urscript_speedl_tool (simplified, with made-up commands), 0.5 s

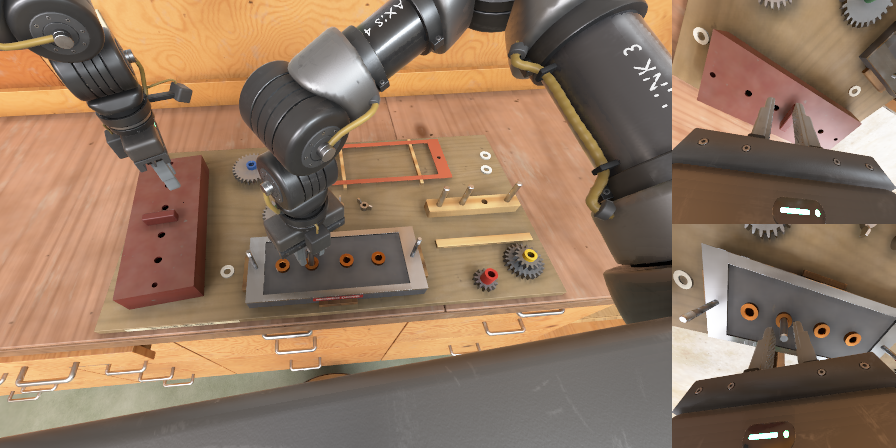R -45 472 249, 0 100 0, 83 0 56, 26. L -306 420 380, 0 100 0, 50 0 -87, 26. Base. Head -9 57. Camera 565, 0 84 55, 100 0 0

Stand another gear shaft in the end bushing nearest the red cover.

right: speedl(in_tool([-0.007, 0.043, -0.093, 0.00, 0.00, 0.00]), a=5)
right: rq_move(195)
left: speedl(in_tool([0.000, 0.000, 0.000, 0.00, 0.00, 0.00]), a=5)
left: rq_move(194)
set_base([0.000, 0.000, 0.000])
set_head([0.00, 0.00])
